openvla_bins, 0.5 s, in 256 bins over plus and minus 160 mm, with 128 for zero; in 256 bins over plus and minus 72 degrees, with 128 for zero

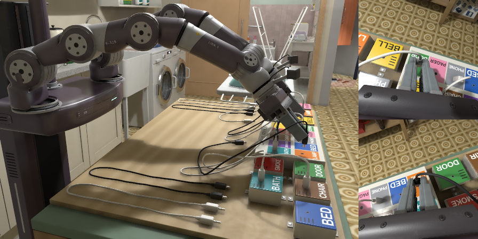R 307 36 793, 62 78 -10, -48 28 -83, 12. L 370 -28 974, 69 72 11, -18 32 -93, 12. Base. Camera 390, 0 -95 -32

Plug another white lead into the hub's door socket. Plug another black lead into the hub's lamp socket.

127 129 129 128 128 128 0 127 130 129 128 128 128 1 128 128 128
